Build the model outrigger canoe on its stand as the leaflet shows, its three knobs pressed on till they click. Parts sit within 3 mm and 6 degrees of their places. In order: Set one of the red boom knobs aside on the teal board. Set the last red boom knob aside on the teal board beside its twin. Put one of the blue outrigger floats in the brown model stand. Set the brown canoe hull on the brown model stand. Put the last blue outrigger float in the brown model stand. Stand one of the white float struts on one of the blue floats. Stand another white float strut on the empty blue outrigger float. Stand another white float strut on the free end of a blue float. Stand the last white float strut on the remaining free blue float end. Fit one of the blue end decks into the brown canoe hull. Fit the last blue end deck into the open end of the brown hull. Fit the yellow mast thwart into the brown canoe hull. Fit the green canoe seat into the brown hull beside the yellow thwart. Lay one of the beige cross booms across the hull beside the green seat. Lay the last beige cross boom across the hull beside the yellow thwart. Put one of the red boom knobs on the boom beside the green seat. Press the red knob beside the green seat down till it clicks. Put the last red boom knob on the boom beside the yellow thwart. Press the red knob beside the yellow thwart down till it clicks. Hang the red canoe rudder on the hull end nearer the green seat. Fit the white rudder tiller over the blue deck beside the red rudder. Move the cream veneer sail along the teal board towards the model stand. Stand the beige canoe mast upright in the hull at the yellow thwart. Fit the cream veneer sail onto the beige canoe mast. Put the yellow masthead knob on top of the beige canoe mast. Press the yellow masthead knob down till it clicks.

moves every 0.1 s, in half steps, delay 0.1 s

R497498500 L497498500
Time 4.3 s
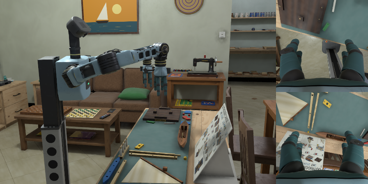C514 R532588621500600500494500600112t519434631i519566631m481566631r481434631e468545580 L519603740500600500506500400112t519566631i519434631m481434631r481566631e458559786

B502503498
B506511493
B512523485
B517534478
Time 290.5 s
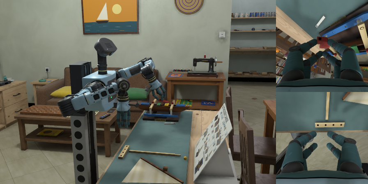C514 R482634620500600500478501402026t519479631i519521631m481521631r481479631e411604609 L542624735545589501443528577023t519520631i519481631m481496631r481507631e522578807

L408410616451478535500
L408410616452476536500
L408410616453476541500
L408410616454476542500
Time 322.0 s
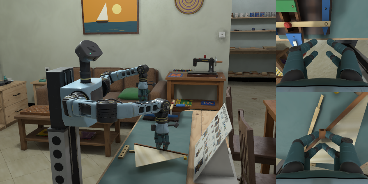C514 R531656596500600499524499403009t519488630i519513630m481505629r481495629e467595551 L512635756500600501476501403023t519520631i519481632m481481631r481519631e444600784

R508498669502422499500
R508498669502422499500
R508498669502424499500e557504624
R510498667502426499500e547508631
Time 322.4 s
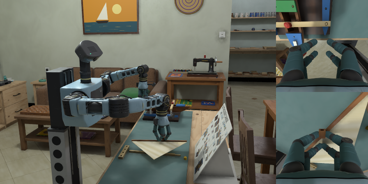C514 R534656624500600499563500423009t519488630i519513630m481505629r481495629e479595567 L512635756500600501476501403023t519520631i519481632m481481631r481519631e444600784

R510498667502428499500e537508640
R510498667502432499500e526510656 Le504504502
R507502661502438499500e512512660
R506512650502448499500e495522656
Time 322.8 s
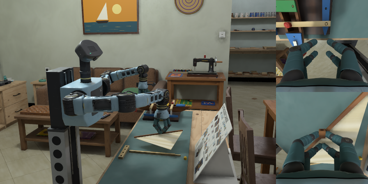C514 R536656651499600499589500454009t519488630i519513630m481505629r481495629e486596590 L512635756500600501476501403023t519520631i519481632m481481631r481519631e443600784

R504530616502458499500e485526628
R497550567502468499500
R496558524502480499500
R496550498
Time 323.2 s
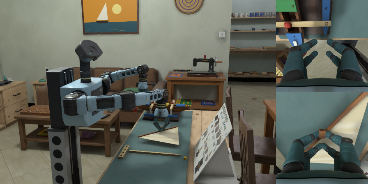C514 R537661670499600499597501476009t519488630i519513630m481505629r481495629e486599612 L512635756500600501476501403023t519520631i519481632m481481631r481519631e444600784

R497532490502496499500
R498516491
hold
hold
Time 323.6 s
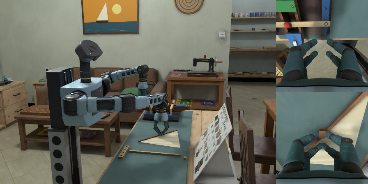C514 R537666669499600500598501479009t519488630i519513630m481505629r481495629e486603612 L512635756500600501476501403023t519520631i519481632m481481631r481519631e444600784

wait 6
R497498497
hold
hold
R496498495
R495500491
R496500488
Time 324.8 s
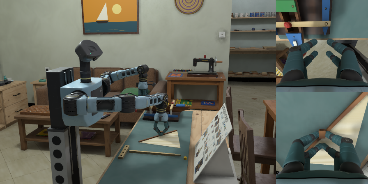C514 R537667669500600500598500479009t519488630i519513630m481505629r481495629e486603611 L512635756500600501476501403023t519520631i519481632m481481631r481519631e444600784

R494500487
R494500487
R496500485
R496500488
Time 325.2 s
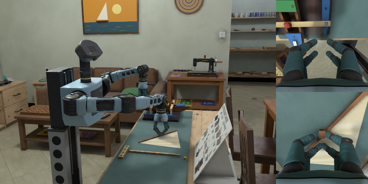C514 R536667667500600500598500479009t519488630i519513630m481505629r481495629e486603609 L512635756500600501476501403023t519520631i519481632m481481631r481519631e444600784

hold
hold
hold
hold
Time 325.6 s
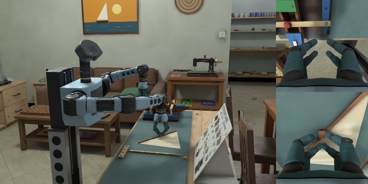C514 R536667666500600500598500479009t519488630i519513630m481505630r481495629e487603607 L512635756500600501477501403023t519520631i519481632m481481631r481519631e444600784

Rt500512495i500480491m500482490r500518490
Rt500499500i500500501m500501500r500501500
Rt500498500i500502500m500502500r500498500
Rt500496500i500504500m500504500r500496500
Rt500493500i500508500m500511500r500488500
Rt500491500i500510500m500512500r500488500
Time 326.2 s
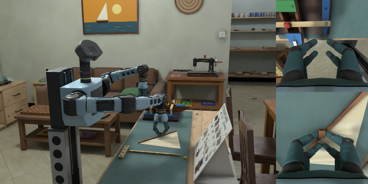C514 R536667666500600500598500479015t519484630i519516630m481508630r481492630e487603607 L512635756500600501476501403023t519520631i519481632m481481631r481519631e444600784

Rt500496501i500510501m500510501r500489501
Ri500508501m500506501
Ri500500501r500495501
Ri500497500r500495501
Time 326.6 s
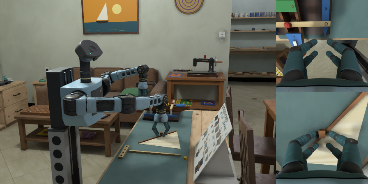C514 R536667665499600500598501479030t519478631i519525631m481519631r481482630e487603608 L512635756500600501476501403023t519520631i519481632m481481631r481519631e444600784

Ri500496500r500495501
Rm500501500r500495501
hold
Rr500496501
R497494497 L498498494
R495470494 L498502468
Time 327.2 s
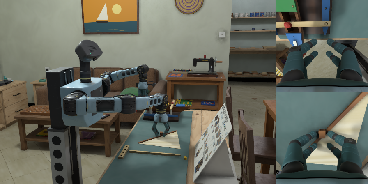C514 R536667666499600500598501479026t519479631i519521631m481521631r481479631e487603608 L512635756500600501476501403023t519520631i519481632m481481631r481519631e444600784

R489446480499504498500r500498501 L498506434
R471440441499512498500r500501500e504460422 L500512392
R451450398500520500500r500502500e498462370 L500516361
R434464365500528500500e484468338 L502518341
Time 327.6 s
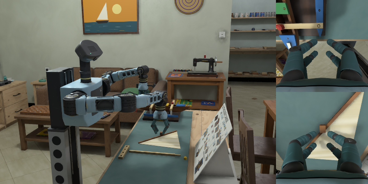C514 R535660663500600499597500477026t519479631i519521631m481521631r481476632e487599603 L512636747500600501477501403023t519520631i519481632m481481631r481519631e447600783

R427470350501534502500r500502500e469472335 L500520332
R422474347501538502500e451476339 L501522329497500500500
R422474347500542503500e436478348 L499522331
R422476347500546503500 L500522332
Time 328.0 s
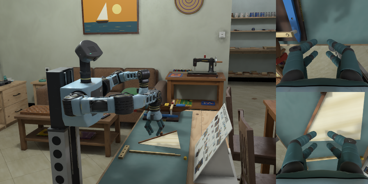C514 R524655640501600500592499461026t519479631i519521631m481521631r481478631e483594575 L512639721500600502476502403023t519520631i519481632m481481631r481519631e466598780

R422476347500548503500 L501520329
R422476347498552501500 L501520329e638496388
R422474347498552501500 L501520329e627494371
R422474347498554501500 L501522329
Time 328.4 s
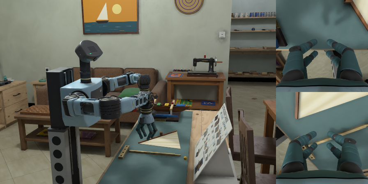C514 R511651616501600500579499438026t519479631i519521631m481521631r481479631e468592552 L512643694500600501476501403023t519520631i519481632m481481631r481519631e490598765

R422474347500554503500 L501522329
R422476347500556503500 L501522329
R422476347500556503500 L501522329
R423476348498556501500 L502522331
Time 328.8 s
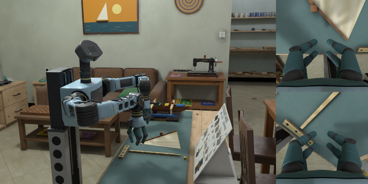C514 R499647591501600501557500418026t519479631i519521631m481521631r481479631e444593536 L512646666499600501476501403023t519520631i519481632m481481631r481519631e507598741

R423476348498556501500 L502522331
R423476348498554501500 L503522333496498498500
R423474348500552503500 L503522335
R423474348498550504500 L503520348
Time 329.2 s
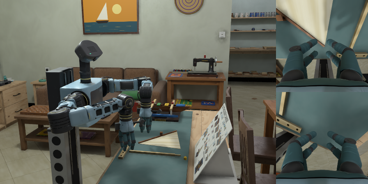C514 R486643566502600501529500404026t519479631i519521631m481521631r481479631e418598531 L513650638499600501477501403023t519520631i519481632m481481631r481519631e512599714

R423474348497548503500e397530519 L503518364497500497500
R423474351497544503500e414528521 L502518388
R424476353498540501500e430528521 L500518415
R430476363498534501500e445522518 L500520446
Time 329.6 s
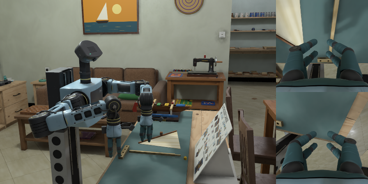C514 R474639541501600500502500400026t519479631i519521631m481521631r481479631e399602533 L513654614499600501477501403023t519520631i519481632m481481631r481519631e508600690

R436480377498530501500 L501522473
R447482399498522501500
R456486417498518501500 L502508499
R468490441e490490503
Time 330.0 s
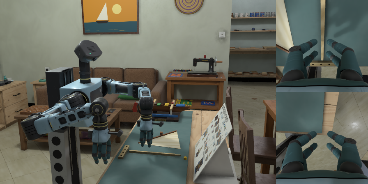C514 R463636521501600501484501401026t519479631i519521631m481521631r481479631e392605536 L513657607500600501477501403023t519520631i519481632m481481631r481519631e504602684

R477492459498508501500e494492502
hold
hold
R496498498
